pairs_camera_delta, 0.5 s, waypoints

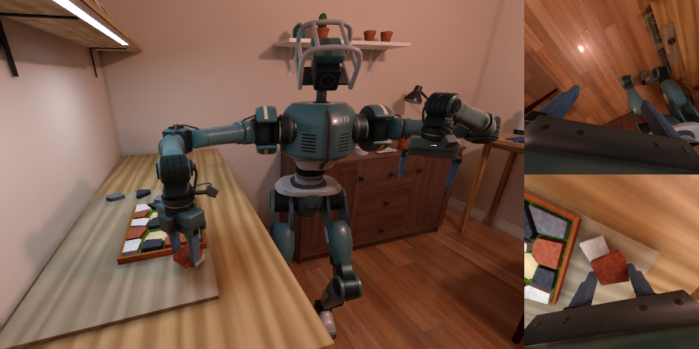R -183 185 605, 0 94 34, 82 19 -53, 54. L 469 14 735, 1 93 37, -90 -15 41, 110. Base. Camera 462, -1 -93 -36

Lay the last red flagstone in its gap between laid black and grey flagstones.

R: position x=-77 y=-66 z=+166 rotation rx=+0.6 ry=+23.6 rz=+8.8 grip=-8 | L: position x=+0 y=+0 z=+0 | base forward=+0 left=+0 turn_left=+0.0
